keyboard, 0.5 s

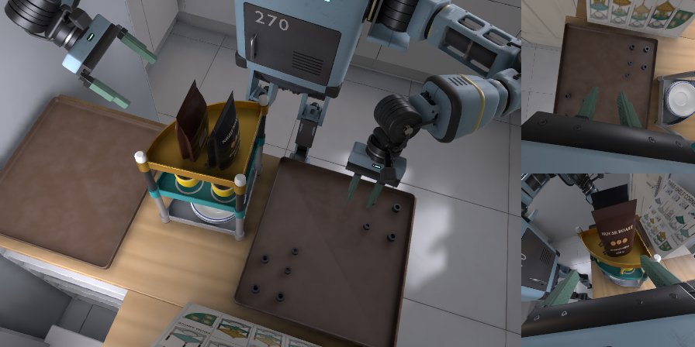R -210 637 546, 77 59 -25, -31 -1 -95, 110. L 262 819 384, -15 91 -40, -93 1 37, 34. Base. Camera 1931, 4 88 47, 100 -5 0

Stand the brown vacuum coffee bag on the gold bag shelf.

esc
